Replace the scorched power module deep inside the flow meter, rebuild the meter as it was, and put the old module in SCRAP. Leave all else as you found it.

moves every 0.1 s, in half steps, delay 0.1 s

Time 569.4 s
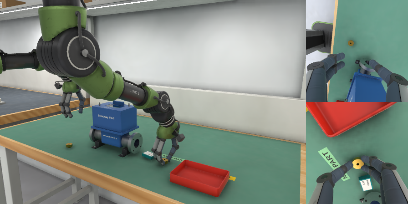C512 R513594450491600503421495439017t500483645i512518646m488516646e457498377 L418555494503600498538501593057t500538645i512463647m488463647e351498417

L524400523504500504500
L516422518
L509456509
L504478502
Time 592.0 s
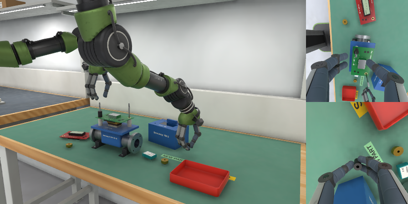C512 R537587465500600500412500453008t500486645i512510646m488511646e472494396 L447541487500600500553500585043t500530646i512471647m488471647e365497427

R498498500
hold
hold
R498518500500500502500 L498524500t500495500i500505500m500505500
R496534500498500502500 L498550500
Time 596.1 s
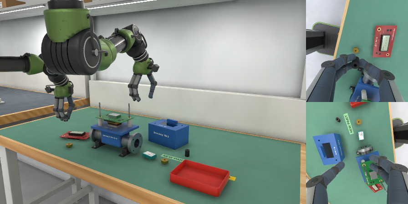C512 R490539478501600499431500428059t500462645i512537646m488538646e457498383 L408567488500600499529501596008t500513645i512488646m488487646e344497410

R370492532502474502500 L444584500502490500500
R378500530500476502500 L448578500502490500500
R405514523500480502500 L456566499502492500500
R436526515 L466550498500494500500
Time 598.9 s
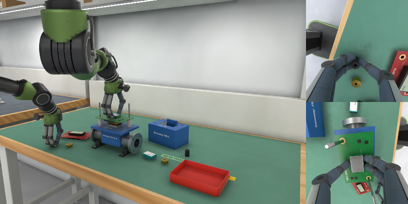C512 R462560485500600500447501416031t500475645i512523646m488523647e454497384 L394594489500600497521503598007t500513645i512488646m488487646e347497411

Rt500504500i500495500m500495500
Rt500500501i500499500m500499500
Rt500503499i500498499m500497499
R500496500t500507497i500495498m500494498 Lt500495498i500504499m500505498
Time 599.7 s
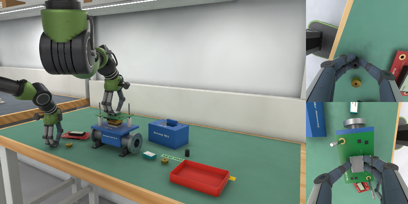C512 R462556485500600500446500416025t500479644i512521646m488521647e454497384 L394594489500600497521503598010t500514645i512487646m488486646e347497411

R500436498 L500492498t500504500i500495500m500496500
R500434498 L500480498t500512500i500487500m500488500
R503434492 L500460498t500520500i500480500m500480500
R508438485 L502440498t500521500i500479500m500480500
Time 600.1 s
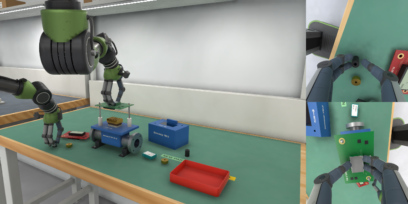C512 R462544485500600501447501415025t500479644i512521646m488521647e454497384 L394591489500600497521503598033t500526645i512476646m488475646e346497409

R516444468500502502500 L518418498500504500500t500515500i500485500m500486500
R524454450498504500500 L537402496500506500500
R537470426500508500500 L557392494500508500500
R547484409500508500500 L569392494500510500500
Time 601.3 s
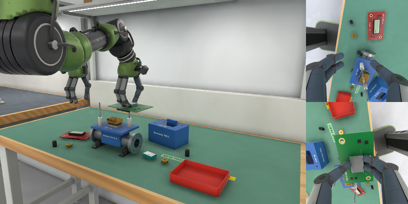C512 R483541445500600500436500423025t500479644i512521646m488521647e448495351 L428542487500600499538501593062t500540645i512461646m488461646e351498419

R523600452 L626470492502518500500
R518608462500504500500 L628486492502518498500
R514612469 L619508493502518498500
R511612473500504498500 L605528494500516498500
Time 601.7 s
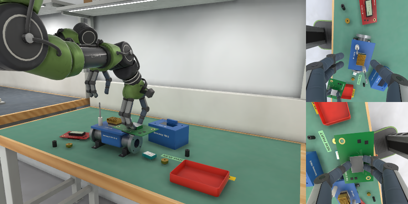C512 R488561436499600500434500425025t500479644i512521646m488521647e442492345 L453538486500600500549500587062t500540645i512461646m488461646e370496429

R508608479 L569552494500512500500
R506600483 L533570496
R504584486 L506574497
R501566490 L498566500
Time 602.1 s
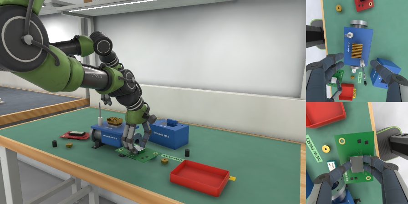C512 R490580433500600500433500426025t500479644i512521646m488521647e441493348 L462549485499600500554501584062t500540645i512461646m488461646e376495432

R501538494 L496542500
R498518496 L496520500
hold
hold
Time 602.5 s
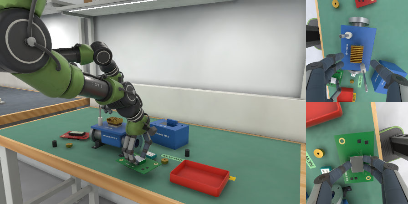C512 R490585432500600500433500426025t500479644i512521646m488521647e442494349 L462554485499600500554500584062t500540645i512461646m488461646e376495432

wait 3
R498498500
L496498500
hold
R498498500
hold
hold
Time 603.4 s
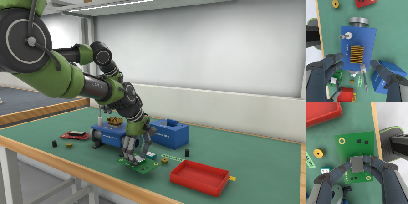C512 R490585433500600500433501426025t500479644i512521646m488521647e442494349 L462554486500600500553500584062t500540645i512461646m488461646e375495432

R498516500500500504500 L498518498t500495500i500505500m500505500
R498534500497500506500 L498536498500498498500
R498542500 L496548498t500495500i500505500m500505500
R498534500 L498546500t500495500i500505500m500505500
R498520498 L498538500t500495500i500505500m500505500
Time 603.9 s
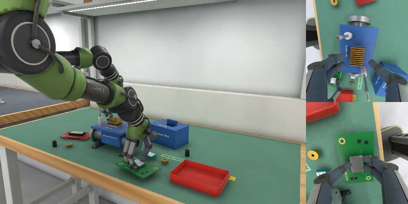C512 R490590433498600499433498426025t500479644i512521646m488521647e443495353 L462560485500600500553500585052t500535645i512466646m488466646e376495432

L498528498t500495500i500505500m500505500
Lt500495500i500505500m500505500
Lt500495500i500505500m500505500
L498500500t500495500i500505500m500505500
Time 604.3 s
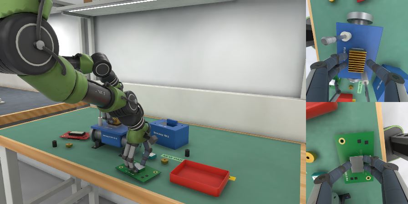C512 R490592433498600499433498426025t500479644i512521646m488521647e443495353 L462565485500600500553500585041t500530645i512471647m488472646e376495432

Lt500495500i500505500m500505500
Lt500501500i500505500m500505500
Lt500497499i500502499m500502499
Lt500491497i500506498m500506498
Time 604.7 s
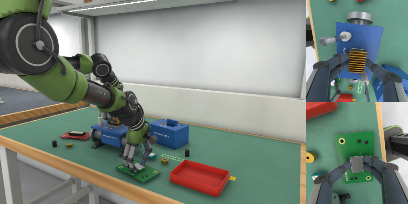C512 R490592433498600499433498426025t500479644i512521646m488521647e443495353 L462565485500600500553500585035t500528646i512475647m488475647e376495432

Rt500509498i500491498m500490497 L498496500t500484495i500510497m500510497
Rt500503499i500497499m500497499 L498484500i500511497m500511497
Rt500499500i500501500m500501500 L498472498
Rt500498500i500502500m500502500 L498460498
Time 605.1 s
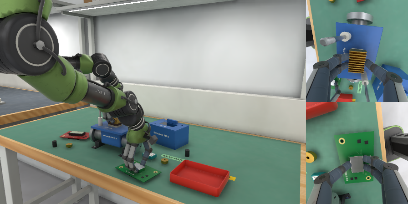C512 R490592433498600499433498426026t500478645i512521646m488521647e443495353 L461564486500600500553500585033t500525644i512475646m488475646e376495432

R498498500t500497500i500503500m500503500 L498456498
R498490500t500496500i500504500m500504500 L500454498
R498480500t500486500i500512500m500513500 L498454498
R498460500t500488501i500512500 L498454498
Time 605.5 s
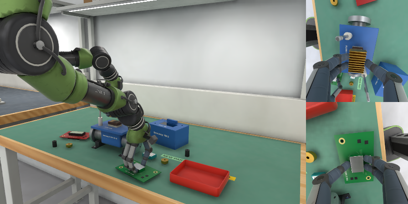C512 R490591433498600499433498426034t500474645i512525646m488525647e443495352 L462557485500600500553500585033t500525644i512475646m488475646e375495431

R496442502 L498454500
R490418515500498500500 L498452500
R482402530 L498452500
R475390545500496500500t500499500m500501500 L496452500
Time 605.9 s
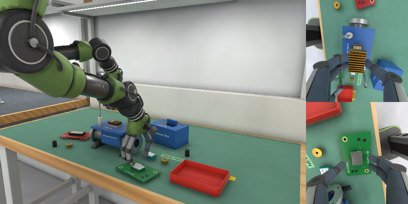C512 R489583433498600499433498426055t500464646i512535646m488535647e442494350 L462550485500600500553500585033t500525644i512475646m488475646e375495431

R470386551500496500500 L492454501
R468386555500494500500 L483456504500498500500
R467386557500494500500 L473458507
R465388560500494500500 L454466511500494502500
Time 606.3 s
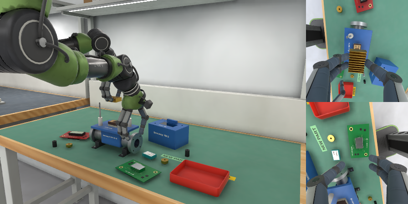C512 R485563442498600499435498424056t500463646i512536646m488536647e446494349 L461542486500600500553500585033t500525644i512475646m488475646e375495431

R462394566500494500500 L440478517500492502500
R455408577500492500500 L427488522500490500500
R450424587500490500500 L421494523500490500500
R444446600500490500500 L417498525500490500500
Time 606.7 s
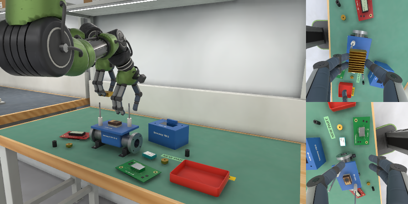C512 R478543456499600499439499421056t500463646i512536646m488536647e452497360 L450537489500600500548500588033t500525644i512475646m488475646e368497429

R442466608502490498500 L417498525500490500500
R439486612502490498500 L419498525500490500500
R440500608502490498500 L423498523500490500500
R450526585500492500500 L429500520502492502500
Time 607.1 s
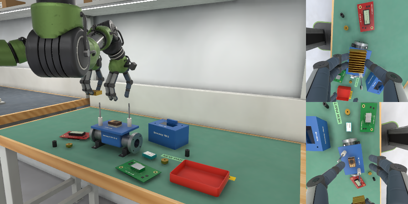C512 R468538475500600500444500417056t500463646i512536646m488536647e455498378 L436537494500600500543500590033t500525644i512475646m488475646e360498425

R465552558500494500500 L438498517502492502500
R482572530502496500500 L446498514
R493578511 L457498509500494500500
R498574500 L473498505
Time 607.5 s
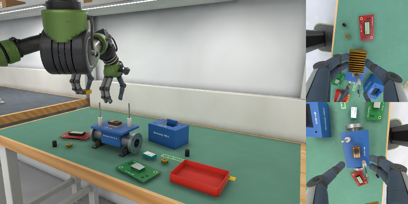C512 R462547485500600499446500416056t500463646i512536646m488536647e454497384 L425537498500600500539500592033t500525644i512475646m488475646e356498422

R500564496
R500542496
hold
hold
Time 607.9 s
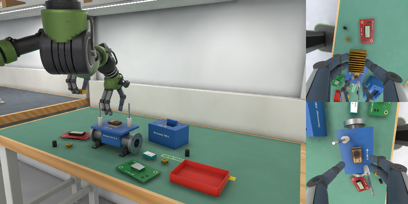C512 R462557485500600500447500415056t500463646i512536646m488536647e454497384 L422537498500600500538500593033t500525644i512475646m488475646e356498422

hold
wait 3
L500500496
hold
R500498498
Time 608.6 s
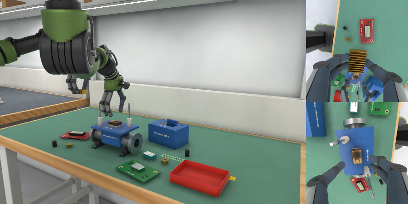C512 R462557485500600500447500415056t500463646i512536646m488536647e454497384 L423537498500600500538500593033t500525644i512475646m488475646e356498422

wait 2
R500518498t500505500i500495500m500495500
R500538498
R500548498t500505500i500495500m500495500
R500546498t500505500i500495500m500495500
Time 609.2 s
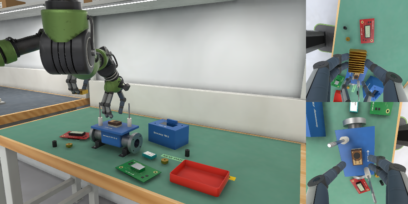C512 R462560485500600500447500415050t500466646i512533647m488533647e454497384 L423537498500600500538500593033t500525644i512475646m488475646e356498422

R500536498t500505500i500495500m500495500
R498528498t500505500i500495500m500495500
R498516498t500505500i500495500m500495500
Rt500505500i500495500m500495500
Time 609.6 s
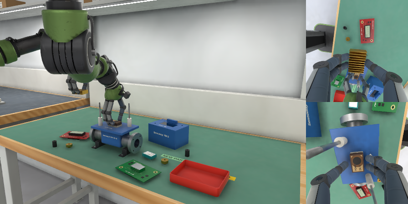C512 R462568485500600500447500415038t500472646i512527646m488527647e454497385 L423537498500600500538500593033t500525644i512475646m488475646e356498422

Rt500505500i500495500m500495500
Rt500505500i500495500m500495500
Rt500501500i500499500m500494500
Rt500505498i500496499m500496499
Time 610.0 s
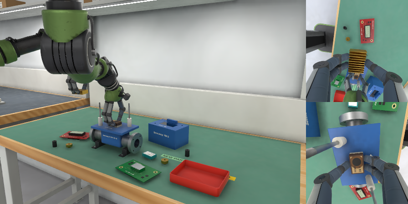C512 R462568485500600500447500415029t500476646i512523647m488523647e454497385 L423537498500600500538500593033t500525644i512475646m488475646e356498422

Rt500511496i500492497m500492497
R500496500t500516494i500488496m500488496
R500476500m500488496
R500454500
